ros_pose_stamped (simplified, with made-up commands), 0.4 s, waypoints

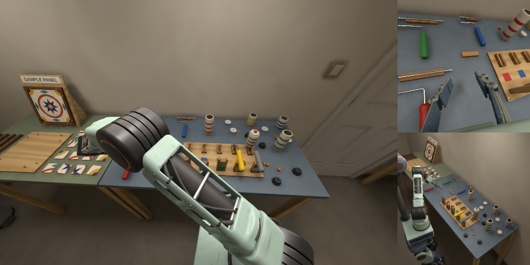R 372 517 97, 60 -24 -76, 12 -92 38, 62. Base. Camera -1 152 676, 68 14 -72, 21 -98 0
pose: {position: {x: 0.3722, y: 0.5168, z: 0.0970}, orientation: {x: 0.932, y: 0.119, z: 0.300, w: 0.167}}
gripper: {position: 0.0621}
base: {forward: 0.0000, left: 0.0000, turn_left: 0.000}

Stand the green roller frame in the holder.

pose: {position: {x: 0.4922, y: 0.6318, z: 0.0836}, orientation: {x: 0.950, y: 0.074, z: 0.302, w: -0.022}}
base: {forward: -0.0002, left: -0.0002, turn_left: 0.000}
